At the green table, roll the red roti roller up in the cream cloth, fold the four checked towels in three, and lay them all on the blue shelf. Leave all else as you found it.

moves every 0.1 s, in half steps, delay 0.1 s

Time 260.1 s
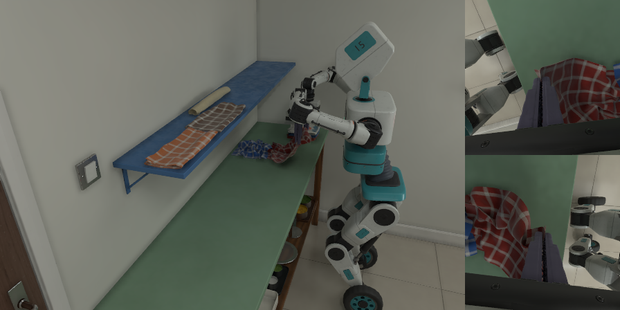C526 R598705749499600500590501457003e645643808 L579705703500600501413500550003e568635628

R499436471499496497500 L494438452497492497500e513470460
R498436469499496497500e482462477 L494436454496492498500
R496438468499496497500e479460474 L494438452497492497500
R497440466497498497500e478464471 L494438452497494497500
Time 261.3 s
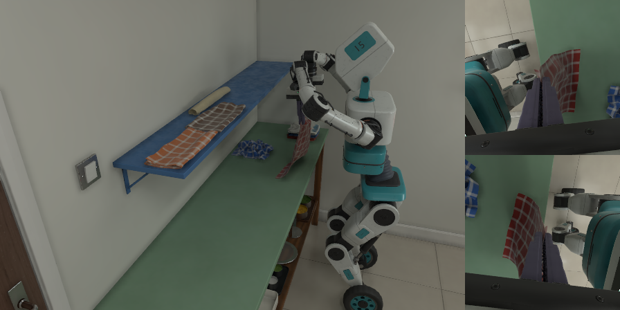C526 R599664726508600497593492463003e632620789 L578664670508600498408508538003e578621601

R516454446498498495500 L514452441497498497500e535476463
R517462444498500495500 L515460439498498495500e534484460
R521468441 L518468436498500495500e531492457
R522476444499500497500 L519476439e538488455
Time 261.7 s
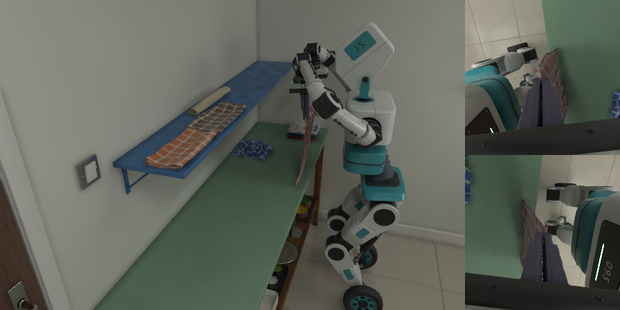C526 R603654714511599496593488464003e629613779 L580654657511599497408511536003e586616591

R521482450 L521482446e548482458
R519488460 L518488458498500499500e545484467
R513492469498500499500 L513494469e534488477
R507498483 L505498483e518492488
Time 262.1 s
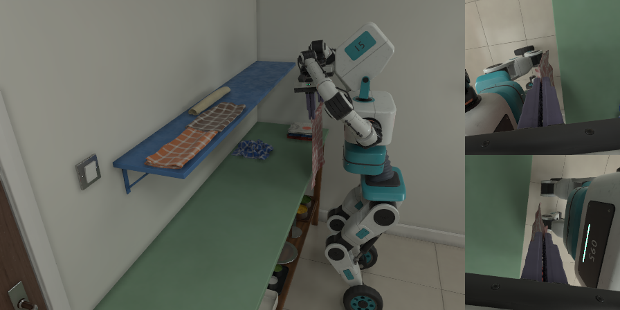C526 R607650703512599496592487464003e627608770 L585650645512599496408513537003e595613582

hold
L500500500
hold
hold
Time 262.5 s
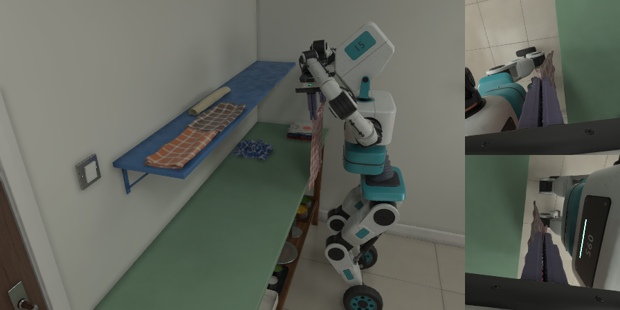C526 R608649701512599495592487464003e627607769 L585649643512599495408513537003e597612580

hold
hold
hold
hold
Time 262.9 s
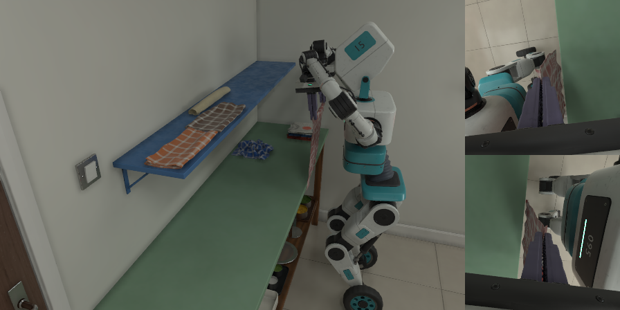C526 R608649701512599495592487464003e627607769 L585649643512599495408513536003e597612580

hold
hold
hold
hold
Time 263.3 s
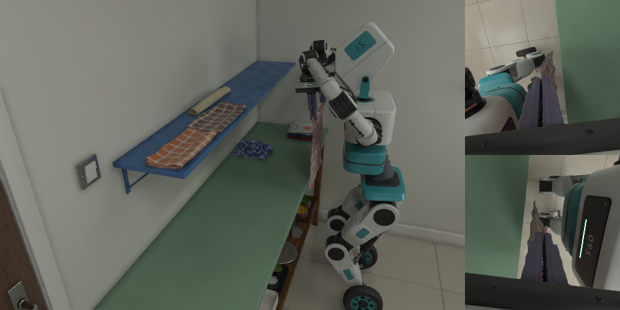C526 R608649701512599495592487464003e627607769 L585649643512599495408513536003e597612580

hold
hold
hold
hold
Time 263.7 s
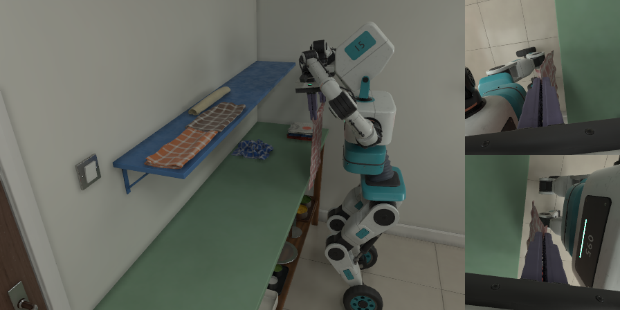C526 R608649701512599495592487464003e627607769 L585649643512599495408513536003e597612580

hold
hold
hold
hold
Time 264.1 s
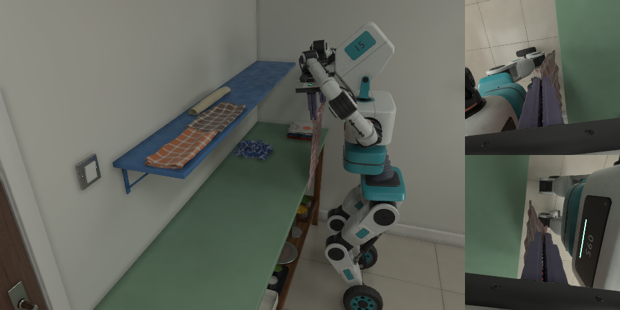C526 R608649701512599495592487464003e627607769 L585649643512599495408513536003e597612580

hold
hold
hold
hold
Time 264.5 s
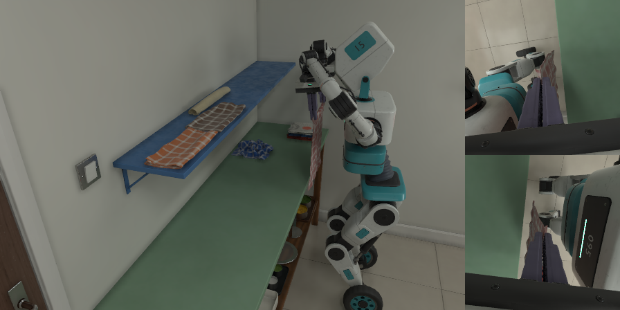C526 R608649701512599495592487464003e627607769 L585649643512599495408513536003e597612580

hold
hold
hold
hold
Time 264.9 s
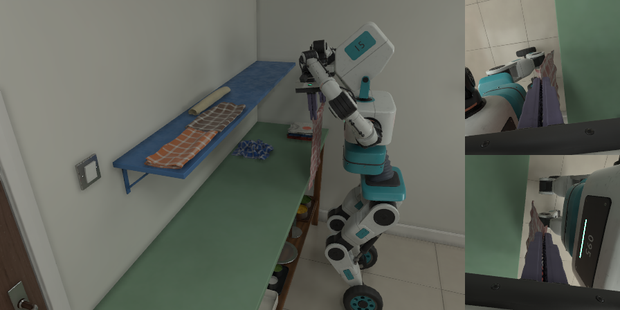C526 R608649701512599495592487464003e627607769 L585649643512599495408513536003e597612580

hold
hold
R501518498 L501518498
R503538499 L503538497
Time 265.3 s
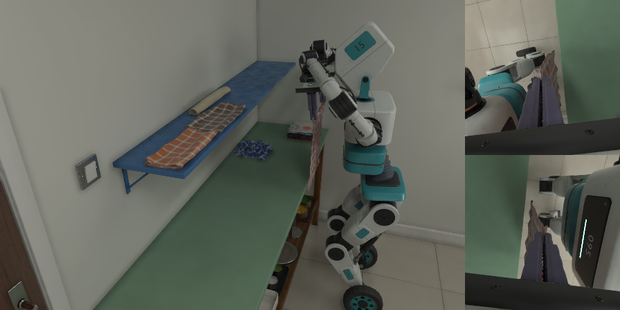C526 R608649701512599495592487464003e627607769 L585649643512599495408513536003e597612580

R502552501 L502552496500498500500
R500558500501500503500 L499558497499498502500
R488562503503500508500e495512511 L487562501501500507500e499520482
R473560508503500512500e498508510 L474560506505500513500
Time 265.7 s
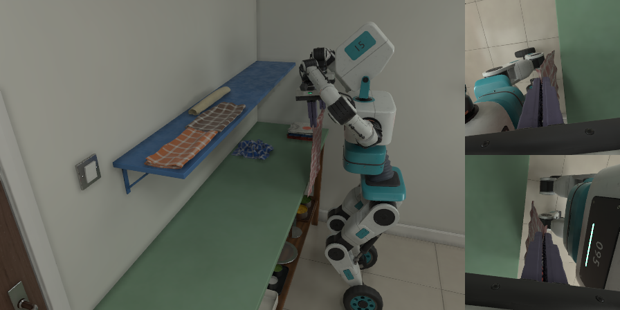C526 R608660701511599496593488464003e625611772 L586660642512599495407513536003e596617577

R455556514507500518500 L455554514509500519500
R439552520510500524500 L439552520510500524500
R435550520509500525500 L435550520510500524500
R439546522506500522500 L437546521508500523500
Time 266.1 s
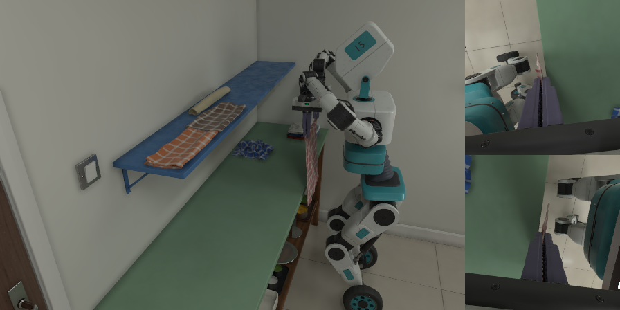C526 R599672704498600501593502464003e624613774 L576672645499600500407499536003e595621574

R440544523506500518500e494510504 L439544522507500520500e491512501
R439540522506500518500 L439542522506500518500
R439538520506500516500 L439538520506500516500
R437538521506500516500 L437538521506500516500
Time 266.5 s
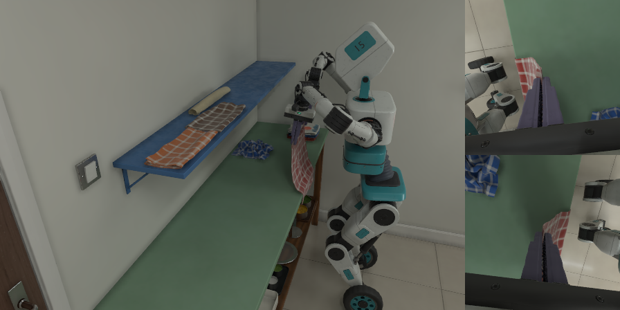C526 R585682708484599506592517464003e622615775 L563682650484599505408483536003e592625574

R437538521505500515500 L436538523507500514500
R439538522505500513500e488514502 L436538523505500513500e482510512
R436538523503500512500e489514500 L437536521505500513500e483506515
R439538522503500512500 L439536522505498513500
